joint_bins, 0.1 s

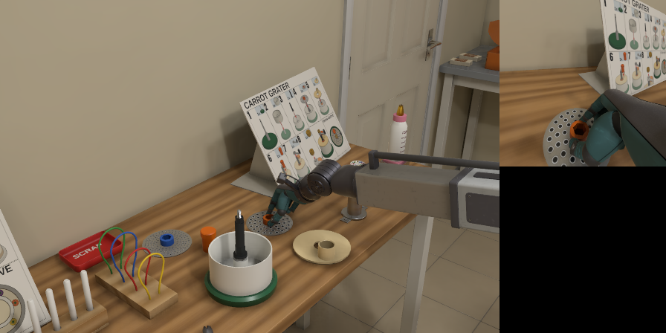R joints 2 79 190 -12 -34 61, 865 -18 896, 35 35 -87, 71 -71 0, 10, tips 16 25 122, 16 67 123, 7 33 78, -8 29 70, -16 31 61. Torso joints 691. Base. Camera 131 945 1635, 57 -69 -44, -77 -63 -2

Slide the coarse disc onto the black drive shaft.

128 130 127 129 126 127 0 128 128 128 128 128 128 128 128 127 128 128 127 128 128 127 128 128 128 128
